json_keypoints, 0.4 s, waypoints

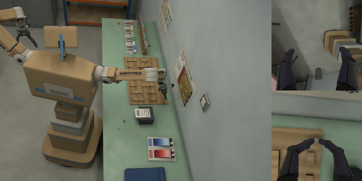R 199 -738 81, 11 -35 -93, -95 -30 0, 10, tips 0 -15 145, 0 12 145. L 289 413 235, 0 0 -100, 0 -100 0, 126, tips 0 75 146, 0 -74 147. Base. Camera -938 -458 1528, 62 -2 -79, 16 -98 15
{"right": {"points": [185.3, -696.7, 192.4, 213.0, -733.8, 80.7, 184.2, -742.9, 80.6], "thumb": [0.0, -14.5, 144.9], "index": [0.0, 12.3, 144.9]}, "left": {"points": [289.4, 412.9, 354.7, 289.2, 339.8, 234.7, 289.1, 485.9, 234.7], "thumb": [0.0, 74.6, 146.0], "index": [0.0, -74.1, 146.5]}, "base": [0.0, 0.0, 0.000]}

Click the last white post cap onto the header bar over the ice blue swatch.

{"right": {"points": [99.3, -719.4, 192.7, 110.1, -762.0, 80.6, 90.1, -762.5, 80.6], "thumb": [0.0, -10.6, 144.0], "index": [0.0, 6.3, 142.9]}, "left": {"points": [289.6, 412.8, 354.7, 289.4, 339.7, 234.7, 289.4, 485.8, 234.7]}, "base": [-0.1, 0.2, 0.000]}
